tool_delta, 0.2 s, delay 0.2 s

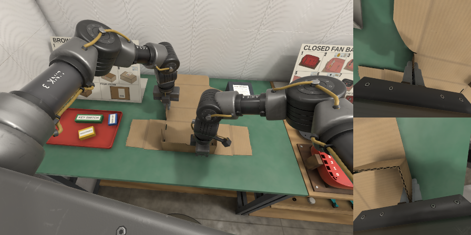R 97 674 311, 0 100 1, -8 1 -100, 3. L -45 641 528, -1 100 2, 100 1 -9, 3. Base. Head 14 54. Camera 692, 0 81 59, 100 0 0

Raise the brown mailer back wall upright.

R500500506499500501502 L455503482499514500502 B500500500 E500500
